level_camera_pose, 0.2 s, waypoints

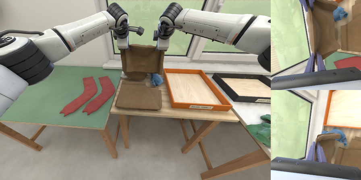R 138 199 615, 6 64 76, -5 77 -64, 8. L -50 199 629, 6 64 77, -4 77 -64, 9. Base. Head 0 41. Camera 483, 0 66 75, 100 0 0
R534550404506564576495577436008 L488550407506564577496577436009 B500500500 E500500

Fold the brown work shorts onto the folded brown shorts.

R534554400506564576495577436006 L487554404506564576496577436006
